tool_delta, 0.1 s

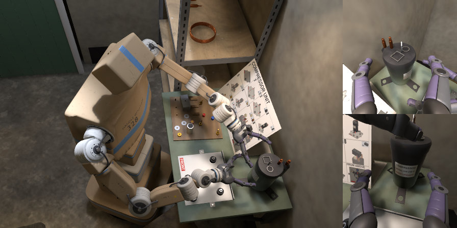R 379 1245 521, 90 31 30, 31 0 -95, 126, tips 0 -74 146, 0 73 147. L 426 1162 566, 69 37 -62, -66 0 -75, 126, tips 0 74 146, 0 -73 147. Base. Camera 2181, 3 84 55, 100 -4 0

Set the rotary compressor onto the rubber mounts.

R500500501500500500500t500500500i500500500 L500499501i500500500 B522507501
